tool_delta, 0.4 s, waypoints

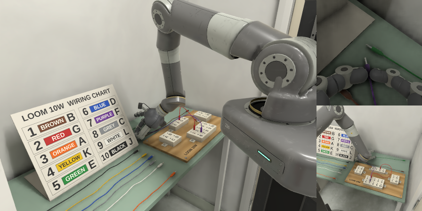R -108 553 972, -68 72 13, 5 -13 99, 2, tips 0 -15 158, 30 124 157, 0 11 161, -30 123 159. Base. Camera 562, 0 38 92, 100 -1 0

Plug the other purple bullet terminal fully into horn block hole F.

R503501497500500500498t500506497i500488510m500490495r500493505 B500500500
